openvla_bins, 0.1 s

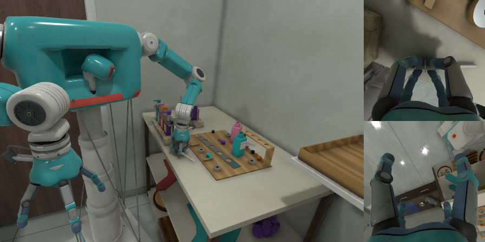R -241 170 409, -4 92 40, 75 -23 61, 126, tips 0 -73 123, 72 0 123, 0 72 123, -72 0 123. L -12 147 972, -10 89 45, 99 7 9, 17, tips 0 15 123, 13 0 122, 0 -16 122, -18 0 123. Base. Camera 542, 4 -92 -40

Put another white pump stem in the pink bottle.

128 128 128 128 128 128 255 128 128 128 128 128 128 128 128 128 128 128 128 131 121 123 128 124 127 5 128 128 128 128 128 128 128 127 128 128 128 128 128 128 128
